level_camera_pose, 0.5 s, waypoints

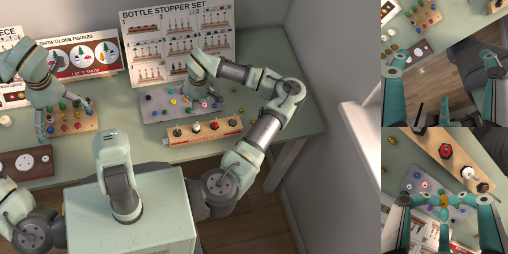R 55 1200 737, 0 100 1, -93 0 -38, 17, tips 0 -16 131, 14 8 132, -15 8 132. L -332 940 540, 0 100 0, 98 0 22, 142, tips 0 82 147, 71 -41 147, -71 -41 147. Base. Camera 1315, 3 88 47, 100 -3 0
R514800434500600501407500462017t500500500i500500500m500500500 L417735385500600500598500522142t500500500i500500500m500500500 B500500500

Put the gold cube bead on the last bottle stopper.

R548789423500600500404501473002t500502499i493497496m507497496
